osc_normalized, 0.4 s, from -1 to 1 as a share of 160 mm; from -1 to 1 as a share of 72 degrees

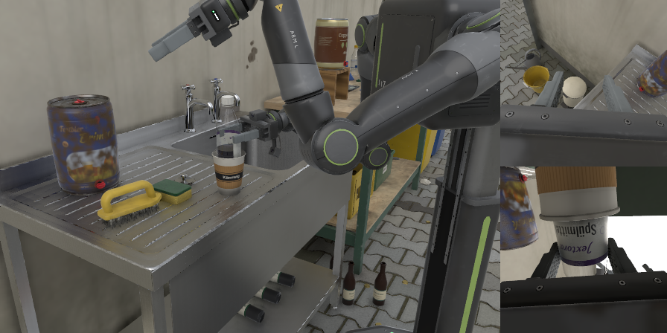R 515 -157 438, 91 40 -8, -41 91 0, 61. L 685 168 690, 84 -11 -53, -9 -99 6, 55. Camera 695 904 756, -20 -91 -35, -98 21 0

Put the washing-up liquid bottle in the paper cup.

[0.003, -0.001, -0.001, 0.000, 0.000, 0.000, -0.63, 0.002, -0.001, -0.001, 0.000, 0.000, 0.000, 0.00]
